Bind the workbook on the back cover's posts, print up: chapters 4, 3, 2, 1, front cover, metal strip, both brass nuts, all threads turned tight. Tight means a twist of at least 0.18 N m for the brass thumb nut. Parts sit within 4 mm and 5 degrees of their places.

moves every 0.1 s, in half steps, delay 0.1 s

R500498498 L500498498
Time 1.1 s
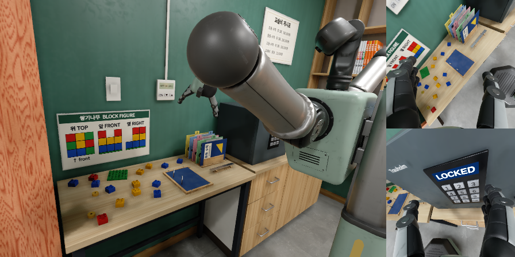C515 R653571555429550549568530567126t500425645i523574647m500574647r477574647e715467485 L508528445489573568590536476126t500576645i523426647m500426647r477426647e510492323

R500496498 L500496498
R502488498e500490500 L502490498e500492500
R502478498e502480500 L503480496e500482500
R502470498e502470502 L501470496e500470500
R501462496e500464502 L501462496e500462500
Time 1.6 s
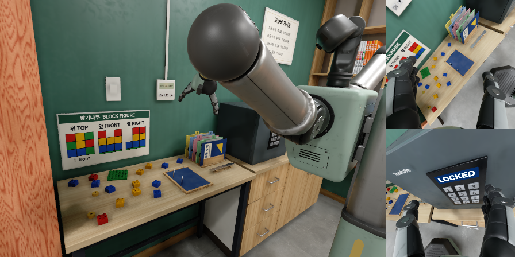C515 R653567555429550549568530567126t500425645i523574647m500574647r477574647e715465485 L508525445489573568590535476126t500576645i523426647m500426647r477426647e510489323

R500454498e498456498 L502452498e502456500
R500446498e495452491 L502446498e504452501
R500450498e497454494 L500452498e502456500
R501458496e500460500 L501458496e500460500
R502460498e502460502 L502460498e500460500
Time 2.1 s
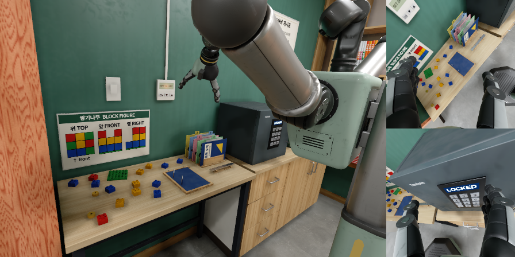C515 R653555555429550549568530567126t500425645i523574647m500574647r477574647e714453483 L508512445489573568590535476126t500576645i523426647m500426647r477426647e511478323

R502458498e500460500 L502458498e500458500
R502458498e500460500 L502460498e500460500
R500458498e500460500 L501458496e500460500
R500460498e502462502 L501460496e500462500
R500456498e500460500 L500456498e500460500
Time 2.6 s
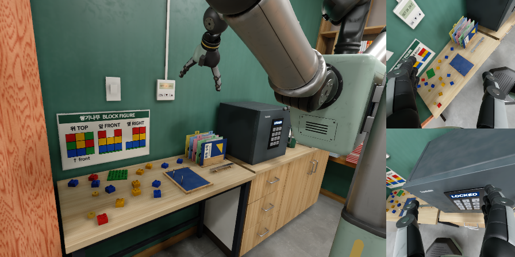C515 R653544555429550549568530567126t500425645i523574647m500574647r477574647e714442483 L508501445489573567590535476126t500576645i523426647m500426647r477426647e511467323

R502458498e500460500 L502460498e500460500
R502460498e502462502 L502462498e500462500
R503460496e502460502 L503458496e500460500
R501458496e500460500 L501456496e500460500
R500456498e500460500 L500456498e500460500
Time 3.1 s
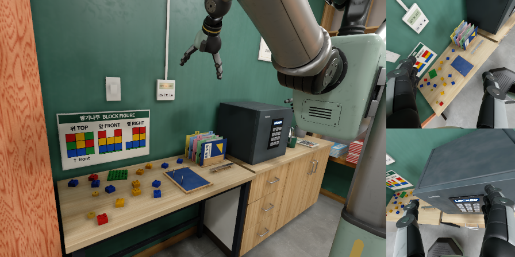C515 R653533555429550549568530567126t500425645i523574647m500574647r477574647e714431484 L508490445489573567590535476126t500576645i523426647m500426647r477426647e511456323

R500458498e500460500 L502460498e500460500
R502458498e500460502 L502460498e500460500
R502458498e500460500 L501458496e500460500
R502460498e502460500 L501458496e500460500
R501460496e502460502 L503458496e500460500
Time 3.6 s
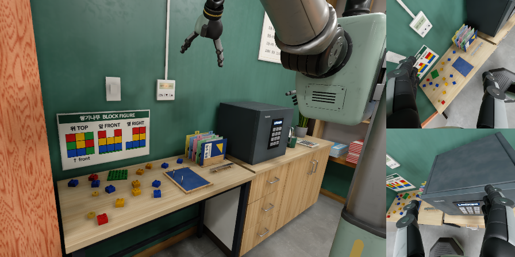C515 R653521555429550549568530567126t500425645i523574647m500574647r477574647e714420483 L508479445489573567590535476126t500576645i523426647m500426647r477426647e511444323

R501458496e500458502 L502458498e500458500
R500460498e502460502 L502460498e500460500
R502468498e503466506 L500468498e496466499
R502476498e505476509 L501478496e496474499
R500486498e503486505 L503488496
